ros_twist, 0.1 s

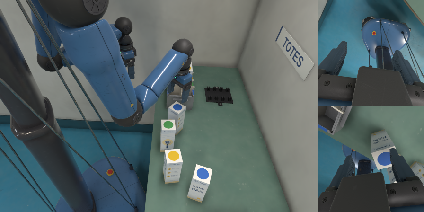R 435 -36 192, 1 0 -100, 25 -97 0, 74. L 295 215 199, 0 0 -100, 0 -100 0, 94. Base. Camera 34 -616 806, 34 63 -70, 89 -45 3

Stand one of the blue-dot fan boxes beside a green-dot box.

right_twist: {linear: {x: -0.049, y: -0.099, z: 0.003}, angular: {x: 0.03, y: 0.03, z: 0.36}}
right_gripper: {position: 0.074}
left_twist: {linear: {x: 0.000, y: 0.000, z: 0.000}, angular: {x: 0.00, y: 0.00, z: 0.00}}
left_gripper: {position: 0.094}
cmd_vel: {linear: {x: 0.000, y: 0.000}, angular: {z: 0.00}}
